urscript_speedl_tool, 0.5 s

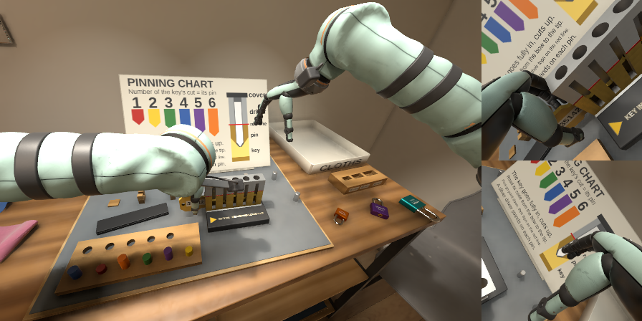R 86 172 385, -2 100 -5, -61 2 80, 81, tips 13 -10 103, 18 89 104, 3 90 105. L -75 316 291, 0 100 0, 23 0 -97, 40, tips 12 -13 105, 18 -65 105, 3 -66 105. Base. Head -16 17. Camera 374, 5 57 82, 100 -9 0

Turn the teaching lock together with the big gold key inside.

speedl(in_tool([0.000, 0.000, 0.000, 0.00, 0.00, 0.00]), a=5) # right
rq_move(0) # right
set_thumb([0.000, 0.000, 0.000]) # right
set_index([0.000, 0.000, 0.000]) # right
set_middle([0.000, 0.000, 0.000]) # right
speedl(in_tool([0.000, 0.001, -0.076, 0.00, 0.00, 0.00]), a=5) # left
rq_move(128) # left
set_thumb([0.000, 0.000, 0.000]) # left
set_index([0.000, 0.000, 0.000]) # left
set_middle([0.000, 0.000, 0.000]) # left
set_base([0.000, 0.000, 0.000])
set_head([0.00, 0.00])
